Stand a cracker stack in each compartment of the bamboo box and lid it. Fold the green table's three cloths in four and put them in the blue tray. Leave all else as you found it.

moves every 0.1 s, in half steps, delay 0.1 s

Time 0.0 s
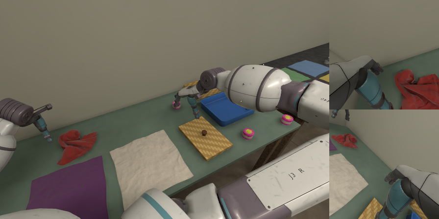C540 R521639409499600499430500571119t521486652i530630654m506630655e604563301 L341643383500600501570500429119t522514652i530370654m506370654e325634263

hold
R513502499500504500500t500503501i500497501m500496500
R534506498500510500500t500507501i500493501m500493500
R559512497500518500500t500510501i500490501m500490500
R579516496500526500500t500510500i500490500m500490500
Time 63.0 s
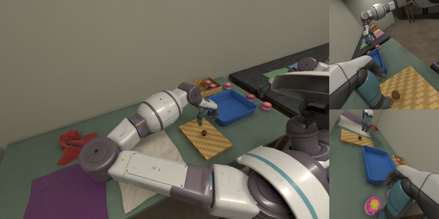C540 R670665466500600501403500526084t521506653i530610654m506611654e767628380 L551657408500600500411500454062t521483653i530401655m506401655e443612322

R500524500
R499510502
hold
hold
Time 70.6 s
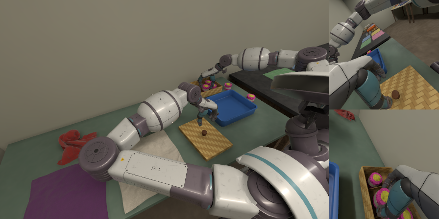C540 R575677524500600500406500534051t521520653i530591654m506592654e688598452 L550657408500600500411500454062t521483653i530401655m506401655e443612322

R500520500
R500508500
hold
hold
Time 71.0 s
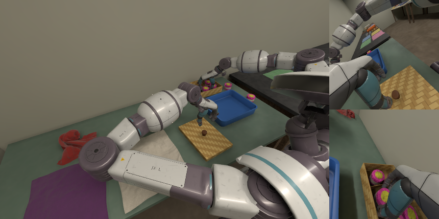C540 R575682524500600500406500534051t521520653i530591654m506592654e687600452 L551657408500600500411500454062t521483653i530401655m506401655e443612322

Rt501505500i499497500m500498500
Rt500502500i500499500m500499500
Rt500499500i501500500m500501500
Ri500501500
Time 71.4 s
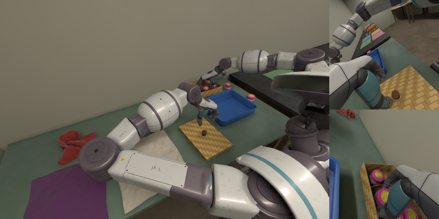C540 R575682524500600500406500534052t521519653i530592655m505592654e687599452 L551657408500600500411500454062t521483653i530401655m506401655e443612322

Rt500499500i500501500m500501500
Rt500499500i500501500m500501500
Rt500497500i500503500m500503500
hold
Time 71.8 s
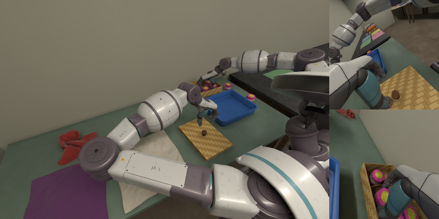C540 R575682524500600500406500534056t521517653i530594655m505594654e687599452 L551657408500600500411500454062t521483653i530401655m506401655e443612322

Rt500499500i500504500m500503500
Rt500501500m500502500
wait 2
R500488500
R500476500m500501500
R500464500
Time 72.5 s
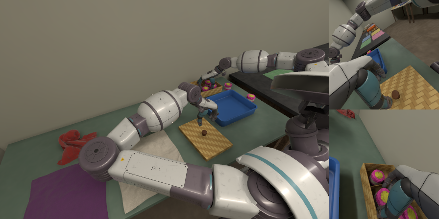C540 R575680524500600500406500534060t521517653i530598655m505598654e688598452 L551657408500600500411500454062t521483653i530401655m506401655e443612322

R500460500
R500460500
R500466500
R500480500
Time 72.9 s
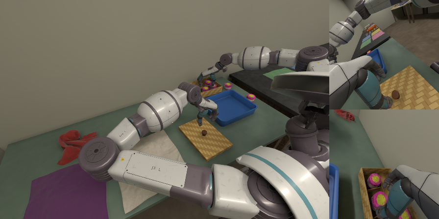C540 R575673524500600500406500534061t521517653i530598655m505598654e688596451 L551657408500600500411500454062t521483653i530401655m506401655e443612322

hold
hold
hold
R506482494t500497500i499504500m500503500
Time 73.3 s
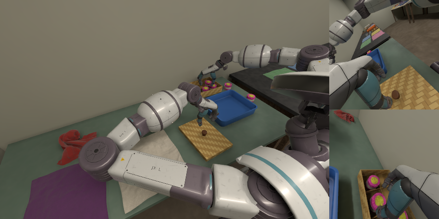C540 R575670524500600500406500534061t521517653i530598655m505598654e688595451 L551657408500600500411500454062t521483653i530401655m506401655e443612322

R515462488t500494500i499507500m500507500
R532444480t500491500i500510500m500510500
R549442475500498500500t500491500i500509500m501509500
R568454472498496499500i500505500
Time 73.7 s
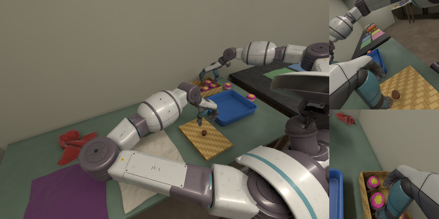C540 R579662521500600501406499534076t521510653i530607655m505607654e692591449 L550657408500600500411500454062t521483653i530401655m506401655e443612322

R580476471498494499500m500502500
R588492471498494499500e581516466
R589496472498494499500
R589498472498494499500
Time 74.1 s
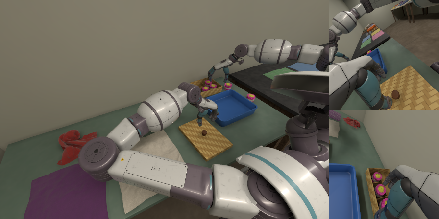C540 R596657515500600501405500530084t521506653i530610655m506610654e708591442 L551657408500600500411500454062t521483653i530401655m506401655e443612322

R588498471498494499500
R588498471498494499500
R589496472498494499500
R589496472498494499500
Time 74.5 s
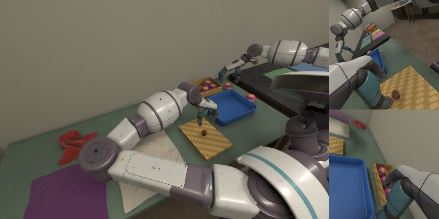C540 R614656509500600501403500526084t521506653i530610655m506610654e724594433 L550657408500600500411500454062t521483653i530401655m506401655e443612322

R589498472497494501500
R588496471497492501500
R588496471498492499500
R584496473
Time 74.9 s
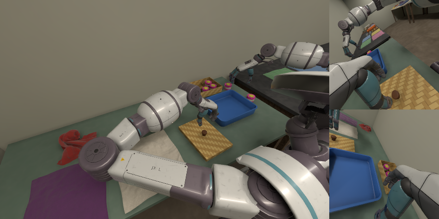C540 R635655502500600500402499520084t521506653i530610655m506610654e741601420 L551657408500600500411500454062t521483653i530401655m506401655e443612322

R577498476498496499500
R562498481498496499500
R542498487498496499500
R520498494
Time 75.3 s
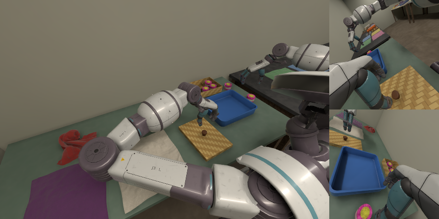C540 R648655498499600500402499518084t521506653i530610655m506610654e747605413 L551657408500600500411500454062t521483653i530401655m506401655e443612322

hold
hold
hold
hold
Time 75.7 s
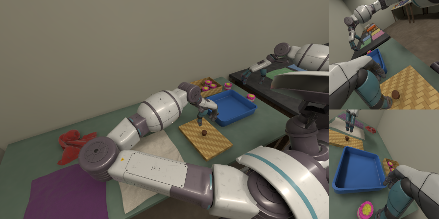C540 R649655497500600500401500517084t521506653i530610655m506610654e749605412 L550657408500600500411500454062t521483653i530401655m506401655e443612322

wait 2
R501500498
R503500499
hold
R504500500
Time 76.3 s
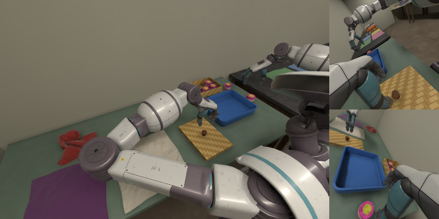C540 R650655497500600500401500517084t521506653i530610655m506610654e749605412 L551657408500600500411500454062t521483653i530401655m506401655e443612322

R504498500501500498500
R504498500
R504498500
R507500500500502500500
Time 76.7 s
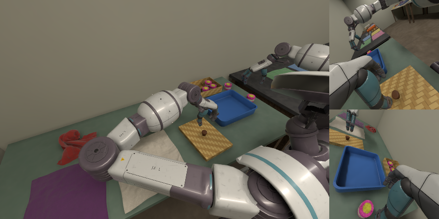C540 R651654497501600500401501517084t521506653i530610655m506610654e749605412 L551657408500600500411500454062t521483653i530401655m506401655e443612322

R507498500
R509498501501502498500e504496493
R509498501e505492492
R510498499e505494492
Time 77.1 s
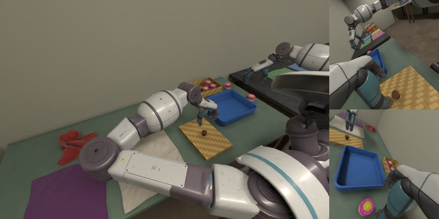C540 R652654497501600501402501519084t521506653i530610655m506610654e750605411 L551657408500600500411500454062t521483653i530401655m506401655e443612322

R510498499500502500500e504496493
R512498500e504496493
R512498500501502498500e504496493
R512498500501502498500e504496493
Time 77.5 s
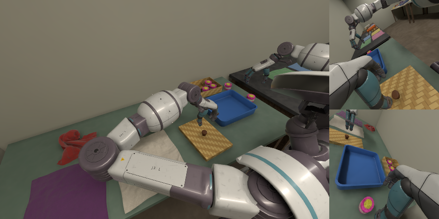C540 R655654497501600501402501520084t521506653i530610655m506610654e751604409 L551657408500600500411500454062t521483653i530401655m506401655e443612322

R512498500e505496492
R514498500500502500500e505496492
R514500500e505498492
R514500500501502498500e505498492
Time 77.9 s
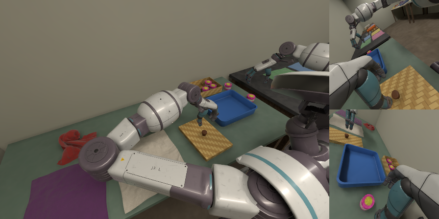C540 R657653497502600501402502521084t521506653i530610655m506610654e752603408 L550657408500600500411500454062t521483653i530401655m506401655e443612322

R514500500501504498500e505498492
R514498500e506496490
R516498498500502500500e506498490
R516500498500502500500e506498490
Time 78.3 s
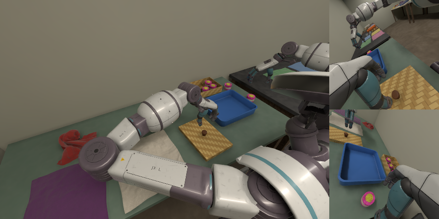C540 R660653497502600502403502523084t521506653i530610655m506610654e753603406 L551657408500600500411500454062t521483653i530401655m506401655e443612322

R516500498e506498490
R514500500501502498500e505500492
R516502498501504498500e506500490
R516502498500504500500e506500490
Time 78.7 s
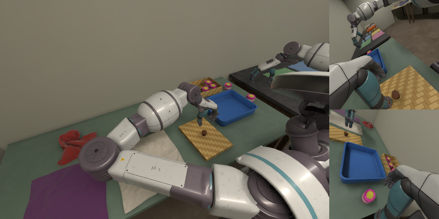C540 R664654497503600502403502525084t521506653i530610655m506610654e755603403 L550657408500600500411500454062t521483653i530401655m506401655e443612322

R517500499e506500490
R517504499500502500500e505502492
R516504498500504500500e506502490
R514504497e506502490
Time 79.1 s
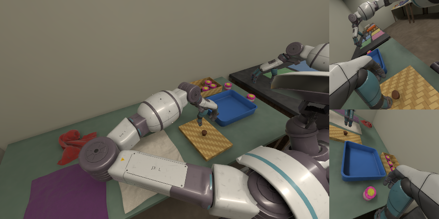C540 R667654497503600502404502526084t521506653i530610655m506610654e756603401 L551657408500600500411500454062t521483653i530401655m506401655e443612322

R514502497500502500500e505502492
R514504497499502502500e505504492
R511506498e506504490
R511506498499502502500e506506490
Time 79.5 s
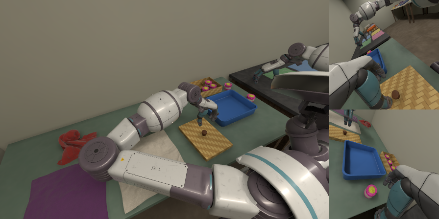C540 R670655496502600502404501528084t521506653i530610655m506610654e757604399 L551657408500600500411500454062t521483653i530401655m506401655e443612322

R511506498e506506490
R509506497500502500500e505506492
R509508497500502500500e505506492
R508508495499502502500e505508492
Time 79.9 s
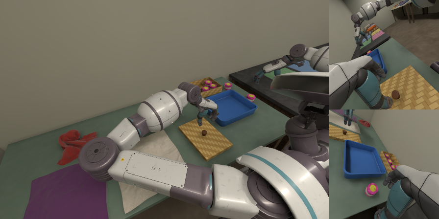C540 R672656495501600501404501529084t521506653i530610655m506610654e759606397 L551657408500600500411500454062t521483653i530401655m506401655e443612322

R507508497
R505508496499502502500
R505508496
R504508498499500502500e503504495
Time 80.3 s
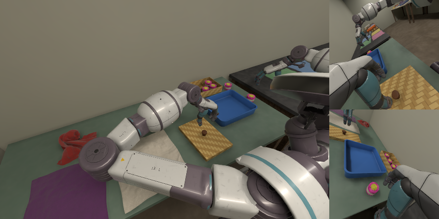C540 R673658494500600501405499531084t521506653i530610655m506610654e760608396 L551657408500600500411500454062t521483653i530401655m506401655e443612322

R502508497499500502500e502508497
R500510496e503516499 Le502494501
R499510497499500502500e503516499
R498508496499500502500e502514501
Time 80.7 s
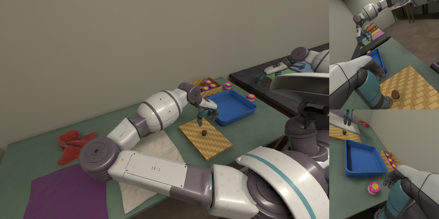C540 R673660494498600500405499531084t521506653i530610655m506610654e760610395 L550657408500600500411500454062t521483653i530401655m506401655e443612322

R496512495
R495510497499500502500
R494508498498500503500
R494508498e500514504
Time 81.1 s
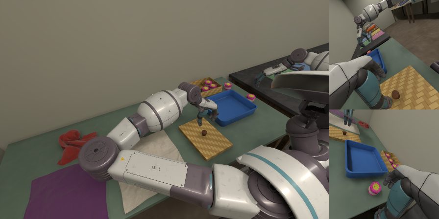C540 R672662493497600499405497531084t521506653i530610655m506610654e760612395 L550657408500600500411500454062t521483653i530401655m506401655e443611322

R494508498499498502500e498518506
R492508497e498516503 Le501502498
R491506499499498502500
R489506498
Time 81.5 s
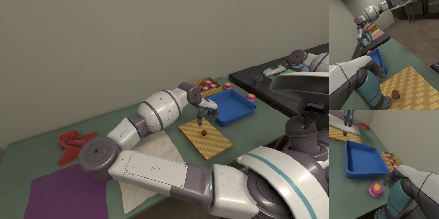C540 R671663493496600498405497530084t521506653i530610655m506610654e760614396 L551657408500600500411500454062t521483653i530401655m506401655e443612322

R489510498499498502500
R488508500
R487506499499498502500
R487504499
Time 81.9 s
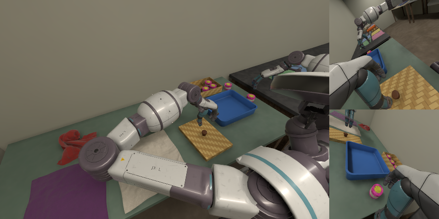C540 R668665492495600498404496529084t521506653i530610655m506610654e760616397 L551657408500600500411500454062t521483653i530401655m506401655e443612322

R487504499500498500500
R487504499500498500500e498504506
R488504500500496500500
R488502500
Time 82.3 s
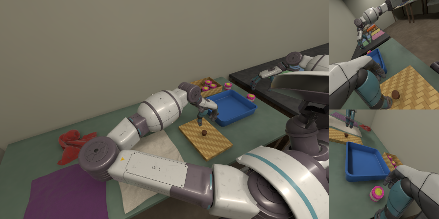C540 R665666492494600497404495527084t521506653i530610655m506610654e759618398 L550657408500600500411500454062t521483653i530401655m506401655e443611322

R487506499500498500500e498506506
R487502499500498500500
R488500500e497502508
R488502500500498500500e497500508
